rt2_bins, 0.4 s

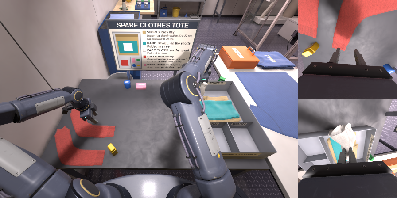R 623 -288 266, 16 -17 -97, 99 0 16, 8. L 476 313 131, 9 -16 -98, 96 26 4, 45. Base. Head 0 49. Camera 52 1 783, 66 0 -75, 0 -100 0

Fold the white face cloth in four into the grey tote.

0 136 181 128 127 126 128 242 128 128 128 128 128 128 152 128 128 128 128 128
